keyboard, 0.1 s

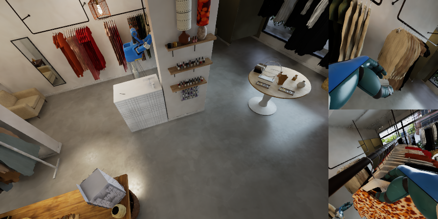R -224 962 2892, -25 42 87, 96 0 27, 35, tips 15 33 124, 21 82 126, 4 84 125. L -304 1255 3452, 87 42 25, 27 0 -96, 37, tips 15 -21 124, 22 -73 126, 4 -73 125. Base. Camera 2783, -10 75 65, 99 13 0

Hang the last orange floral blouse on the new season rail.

R> x3 thumb 0 1 0
